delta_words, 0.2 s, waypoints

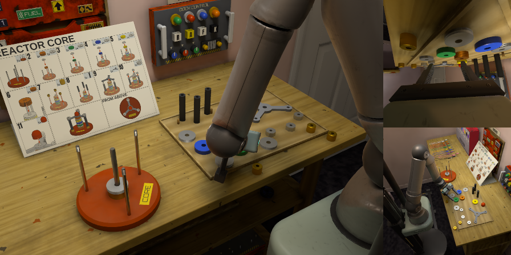R 128 565 755, 26 57 78, -95 0 32, 67. Base. Camera 1479, 1 58 82, 100 -1 0

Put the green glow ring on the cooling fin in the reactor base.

R down 2 B500500500
